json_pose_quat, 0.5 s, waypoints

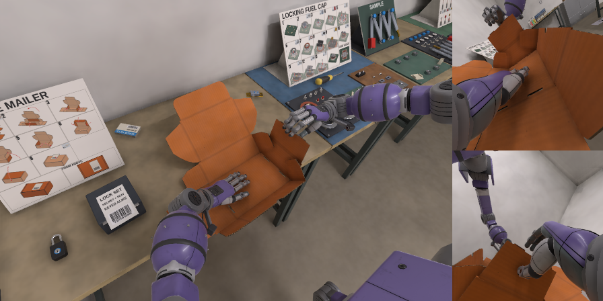R 479 -145 971, 5 84 -54, 2 54 84, 46, tips 15 16 124, 21 77 125, 4 77 125, -13 77 121. L 482 100 787, 6 -21 -98, -20 96 -21, 30, tips 55 -104 74, 27 -143 97, 4 -154 101, -18 -145 97. Base. Camera 183 341 1520, 51 -39 -77, -57 -82 3
{"right": {"position": [0.479, -0.145, 0.971], "rotation": [0.015, 0.022, 0.876, 0.482], "gripper": 0.046, "thumb": [0.015, 0.016, 0.124], "index": [0.021, 0.077, 0.125], "middle": [0.004, 0.077, 0.125], "ring": [-0.013, 0.077, 0.121]}, "left": {"position": [0.482, 0.100, 0.787], "rotation": [0.019, -0.101, 0.989, -0.107], "gripper": 0.030, "thumb": [0.055, -0.104, 0.074], "index": [0.027, -0.143, 0.097], "middle": [0.004, -0.154, 0.101], "ring": [-0.018, -0.145, 0.097]}, "base": [0.000, 0.000, 0.000]}

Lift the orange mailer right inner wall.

{"right": {"position": [0.477, -0.073, 0.976], "rotation": [0.008, 0.019, 0.875, 0.484], "gripper": 0.045, "thumb": [0.015, 0.018, 0.124], "index": [0.021, 0.078, 0.125], "middle": [0.004, 0.078, 0.125], "ring": [-0.013, 0.078, 0.121]}, "left": {"position": [0.478, 0.105, 0.773], "rotation": [0.009, -0.099, 0.993, -0.070], "gripper": 0.015, "index": [0.027, -0.141, 0.099], "middle": [0.005, -0.126, 0.123]}}
